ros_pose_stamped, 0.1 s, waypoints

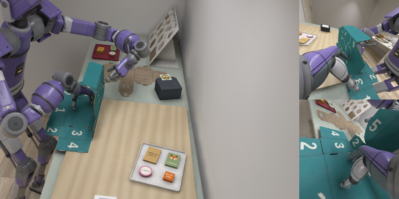R 348 59 35, 1 -1 -100, 44 90 0, 79, tips 15 -1 124, 21 94 126, 4 93 125, -12 95 122. L 413 189 155, -72 -19 -66, -27 96 2, 65, tips 15 8 124, 15 -101 125, 6 -43 75, -10 -40 67. Base. Camera 1029 -1081 1038, -23 78 -58, 93 36 10
right_pose: {position: {x: 0.3480, y: 0.0594, z: 0.0349}, orientation: {x: 0.227, y: 0.974, z: -0.002, w: 0.005}}
right_gripper: {position: 0.0794}
right_thumb: {thumb_x: 0.0148, thumb_y: -0.0006, thumb_z: 0.1241}
right_index: {index_x: 0.0210, index_y: 0.0944, index_z: 0.1256}
right_middle: {middle_x: 0.0038, middle_y: 0.0933, middle_z: 0.1248}
right_ring: {ring_x: -0.0124, ring_y: 0.0948, ring_z: 0.1216}
left_pose: {position: {x: 0.4131, y: 0.1893, z: 0.1549}, orientation: {x: 0.131, y: -0.902, z: 0.047, w: 0.408}}
left_gripper: {position: 0.0652}
left_thumb: {thumb_x: 0.0149, thumb_y: 0.0081, thumb_z: 0.1242}
left_index: {index_x: 0.0150, index_y: -0.1009, index_z: 0.1252}
left_middle: {middle_x: 0.0062, middle_y: -0.0434, middle_z: 0.0746}
left_ring: {ring_x: -0.0100, ring_y: -0.0397, ring_z: 0.0666}
base: {forward: 0.0000, left: 0.0000, turn_left: 0.000}

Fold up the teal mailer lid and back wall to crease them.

right_pose: {position: {x: 0.3479, y: 0.0585, z: 0.0226}, orientation: {x: 0.227, y: 0.974, z: -0.023, w: -0.005}}
right_gripper: {position: 0.0880}
right_thumb: {thumb_x: 0.0143, thumb_y: -0.0001, thumb_z: 0.1240}
right_index: {index_x: 0.0211, index_y: 0.0943, index_z: 0.1257}
right_middle: {middle_x: 0.0042, middle_y: 0.1108, middle_z: 0.1253}
right_ring: {ring_x: -0.0125, ring_y: 0.0950, ring_z: 0.1216}
left_pose: {position: {x: 0.4525, y: 0.2050, z: 0.1511}, orientation: {x: 0.129, y: -0.902, z: 0.047, w: 0.409}}
left_gripper: {position: 0.0657}
left_thumb: {thumb_x: 0.0156, thumb_y: 0.0074, thumb_z: 0.1243}
left_index: {index_x: 0.0163, index_y: -0.0998, index_z: 0.1256}
left_ring: {ring_x: -0.0100, ring_y: -0.0398, ring_z: 0.0671}
base: {forward: -0.0004, left: -0.0003, turn_left: 0.000}
